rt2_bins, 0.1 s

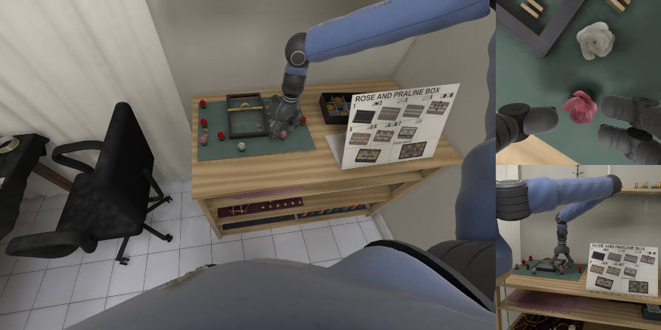R 714 -232 52, -1 0 -100, 57 -82 0, 36, tips 0 -30 158, 15 29 160, -15 29 160. Base. Head -6 57. Camera 127 -13 717, 54 -5 -84, -10 -99 0

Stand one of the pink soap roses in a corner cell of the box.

0 128 128 125 128 128 128 195 128 128 128 128 128 128 128 128 128 128 128 128 128 128
